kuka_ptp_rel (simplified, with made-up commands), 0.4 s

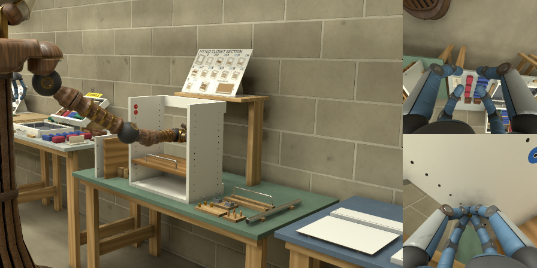R joints 34 54 -62 50 -43 -106 -85, 786 -664 288, -13 -99 0, 0 0 -100, 7, tips 0 -13 178, 13 0 179, 0 13 179, -13 0 179. L joints 104 83 -65 130 96 -102 -21, 423 551 459, 20 -1 -98, -69 71 -14, 50, tips 0 35 179, 35 0 179, 0 -35 179, -35 0 179. Torso joints 346. Base. Camera -1186 -2014 726, 80 58 -16, 59 -81 2

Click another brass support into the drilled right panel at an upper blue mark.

R: PTP_REL {A1 -0.69, A2 -0.07, A3 0.25, A4 0.40, A5 0.05, A6 -0.87, A7 -0.01}
R: GRIP(13.1)
R: SET_thumb({thumb_x 0.0, thumb_y -3.6, thumb_z -0.4})
R: SET_index({index_x 4.7, index_y -0.3, index_z 0.0})
R: SET_middle({middle_x -0.2, middle_y 4.6, middle_z -0.1})
R: SET_ring({ring_x -4.2, ring_y -0.2, ring_z 0.3})
L: GRIP(50.3)
SET_base({forward -0.1, left 0.2, turn_left 0.04})
